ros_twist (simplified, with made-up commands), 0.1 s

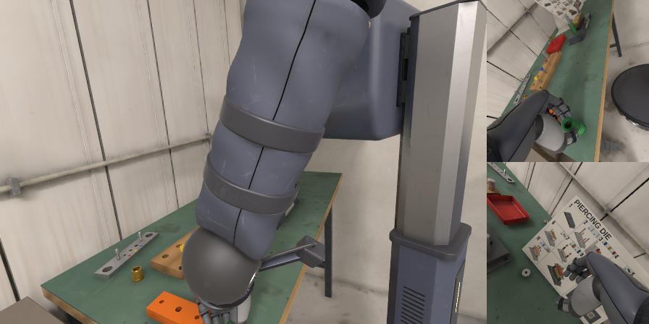R 500 -251 1012, 0 -1 -100, 77 64 0, 39, tips 15 20 124, 21 74 125, 4 74 126, -12 75 122, -28 76 109. L 17 445 878, 0 0 -100, -90 43 0, 21, tips 16 -29 124, 21 -65 125, 3 -65 125, -13 -60 121, -27 -62 110. Base. Camera -240 598 1206, 78 -59 -21, -62 -78 -8

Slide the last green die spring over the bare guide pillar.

right_twist: {linear: {x: 0.000, y: 0.000, z: 0.000}, angular: {x: 0.00, y: 0.00, z: 0.00}}
right_gripper: {position: 0.039}
right_thumb: {thumb_x: 0.000, thumb_y: 0.000, thumb_z: 0.000}
right_index: {index_x: 0.000, index_y: 0.000, index_z: 0.000}
right_middle: {middle_x: 0.000, middle_y: 0.000, middle_z: 0.000}
right_ring: {ring_x: 0.000, ring_y: 0.000, ring_z: 0.000}
right_little: {little_x: 0.000, little_y: 0.000, little_z: 0.000}
left_twist: {linear: {x: 0.000, y: 0.000, z: 0.000}, angular: {x: 0.00, y: 0.00, z: 0.00}}
left_gripper: {position: 0.006}
left_thumb: {thumb_x: 0.000, thumb_y: 0.000, thumb_z: 0.000}
left_index: {index_x: 0.000, index_y: 0.000, index_z: 0.000}
left_middle: {middle_x: 0.000, middle_y: 0.000, middle_z: 0.000}
left_ring: {ring_x: 0.000, ring_y: 0.000, ring_z: 0.000}
left_little: {little_x: 0.000, little_y: 0.000, little_z: 0.000}
cmd_vel: {linear: {x: 0.000, y: 0.000}, angular: {z: 0.00}}
